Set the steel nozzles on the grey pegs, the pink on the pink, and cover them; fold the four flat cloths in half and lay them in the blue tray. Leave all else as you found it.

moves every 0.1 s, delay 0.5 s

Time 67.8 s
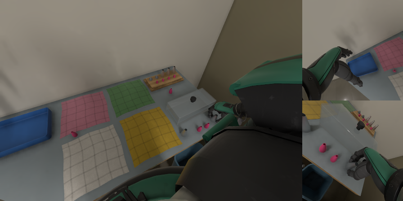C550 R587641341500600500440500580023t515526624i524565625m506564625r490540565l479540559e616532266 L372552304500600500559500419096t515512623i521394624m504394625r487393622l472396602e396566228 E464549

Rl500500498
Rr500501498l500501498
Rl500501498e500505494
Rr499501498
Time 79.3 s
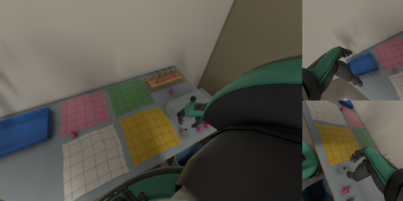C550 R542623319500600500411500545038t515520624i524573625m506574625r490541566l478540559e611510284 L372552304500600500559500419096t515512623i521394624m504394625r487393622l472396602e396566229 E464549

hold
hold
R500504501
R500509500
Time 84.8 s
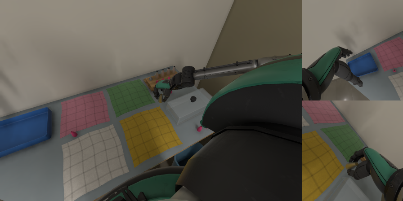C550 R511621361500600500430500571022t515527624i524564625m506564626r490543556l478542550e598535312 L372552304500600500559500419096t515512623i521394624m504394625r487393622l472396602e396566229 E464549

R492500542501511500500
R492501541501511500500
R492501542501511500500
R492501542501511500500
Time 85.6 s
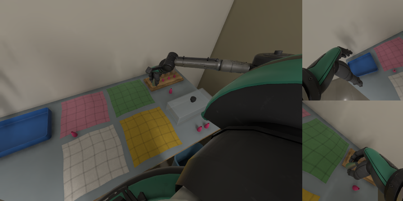C550 R504622393500600499453500588022t515527624i524564625m506564626r490543556l478542550e584550322 L372553304500600500559500419096t515512623i521394624m504394625r487393622l472396602e396566228 E464549

R497505520501507500500
R498508516
R499510509
R500510504
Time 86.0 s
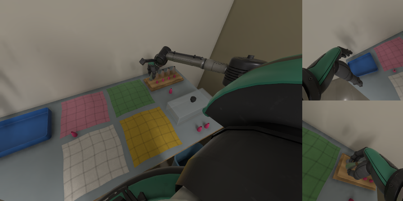C550 R500623411500600499469501595022t515527624i524564625m506564626r490543556l478542550e568557328 L372552304500600500559500419096t515512623i521394624m504394625r487393622l472396602e396566228 E464549

R501507500
hold
R501499500501500500500
R500499500
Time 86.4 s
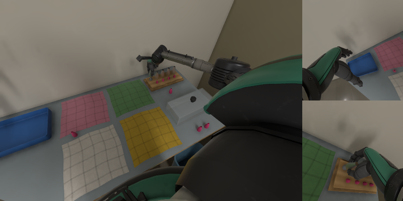C550 R499625417500600499475501597022t515527624i524564625m506564626r490543556l478542550e561559330 L372552304500600500559500419096t515512623i521394624m504394625r487393622l472396602e396566228 E464549

hold
R500501500
R500504500
R500507500
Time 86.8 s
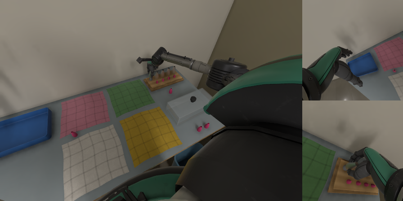C550 R499627417500600500475500597022t515527624i524564625m506564626r490543556l478542550e559560330 L372552304500600500559500419096t515512623i521394624m504394625r487393622l472396602e396566228 E464549

R500509500
R500509500
R500509500e496500501
R500508500t502509498i499495499r500501500
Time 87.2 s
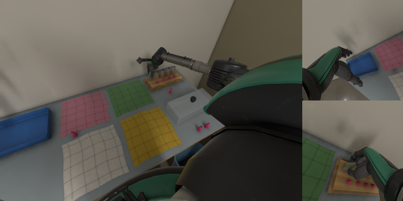C550 R499628417500600500475499597022t515527624i524564625m506564626r490543556l478542550e559560330 L372552304500600500559500419096t515512623i521394624m504394625r487393622l472396602e396566228 E464549

R500507500
R500506499
R500505500
hold
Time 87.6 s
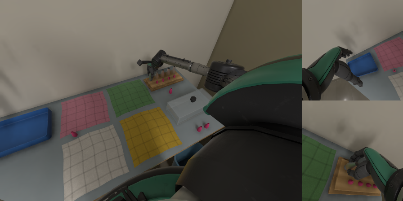C550 R499632417500600500475500597022t515527624i524564625m506564626r490543556l478542550e558561330 L372553304500600500559500419096t515512623i521394624m504394625r487393622l472396602e396566228 E464549

hold
hold
hold
Rt500505499i499497499m500499499
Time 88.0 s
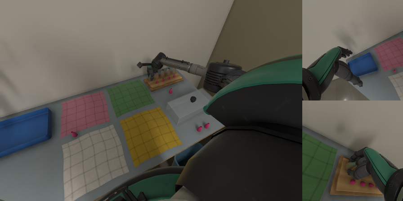C550 R499635417500600500475500597022t516527624i524564626m506564625r490543556l478542550e557562330 L372553304500600500559500419096t515512623i521394624m504394625r487393622l472396602e396566228 E464549

Rt500501500i500501500m500500501
Rt500499500m500501500
Rt500498500i500502500m500502500
R500501500t500498500i500502500
Rt500497500i500503500m500503500
Rt500494500i500507500m500508500r500498503l500499503
Rt500496500m500507500r500499503
Rt499498500r500498506l501498506
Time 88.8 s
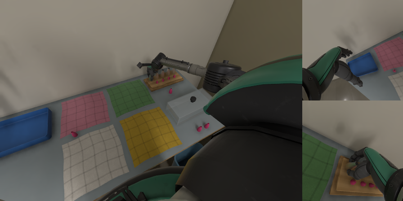C550 R499635417500600500475500597025t516525625i524566626m506565626r490543556l478542550e557562330 L372553304500600500559500419096t515512623i521394624m504394625r487393622l472396602e396566228 E464549

Rr500500504l501499503
Rr500500502
Rr500500502l500500502
hold
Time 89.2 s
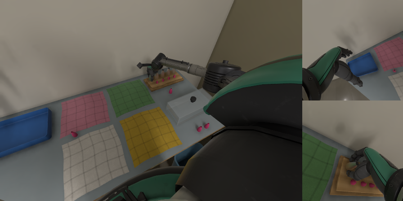C550 R499635417500600500475500597035t516521625i524571626m506571625r490542557l478541552e556562330 L372553304500600500559500419096t515512623i521394624m504394625r487393622l472396602e396566228 E464549

Rr500500502
Rr500500502l501500502
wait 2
R500494500r500499501
R500488500
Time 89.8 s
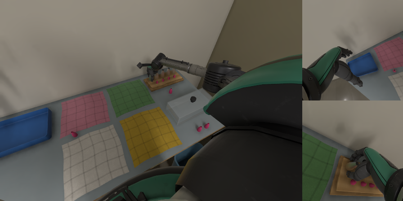C550 R499635417500600500475499597038t515520625i524574626m506573625r490541565l479539559e556562330 L372553304500600500559500419096t515512623i521394624m504394625r487393622l472396602e396566228 E464549

R500481500
R501477499
R502474496
R505475491499499499500t500502500i499497500m500497500
R511482481499497500500t500505499i499496499m500497499
R517490471499495500500t500502500i500498500m500498500
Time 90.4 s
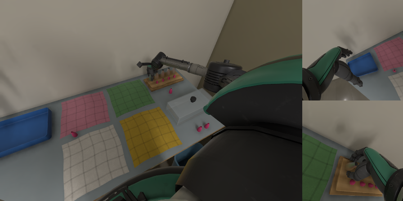C550 R498633417500600501475499597038t515520625i524574626m506573625r490541566l479539559e557561330 L372553304500600500559500419096t515512623i521394624m504394625r487393622l472396602e396566228 E464549

R522497465499494500500
R523499462499494500500
R524499462499494500500
R523499462499494500500
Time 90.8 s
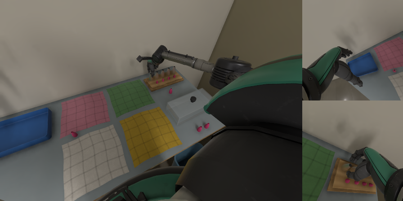C550 R500622415501600501474500597035t515521625i524572626m506572625r490540566l479539559e566557329 L372553304500600500559500419096t515512623i521394624m504394625r487393622l472396602e396566228 E464549

R523499462499494500500
R523499461499494500500
R523499462499494500500
R523499462498494500500
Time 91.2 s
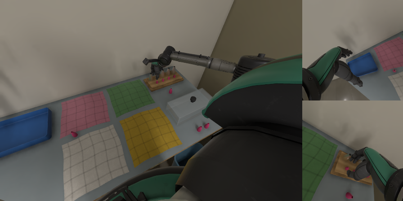C550 R508620401500600501467499594033t515523624i524571626m506571625r490540566l479539559e582551323 L372553304500600500559500419096t515512623i521394624m504394625r487393622l472396602e395566228 E464549

R523499462498494500500
R524499462499494501500
R524499462499494501500
R524499461499494500500e513469478
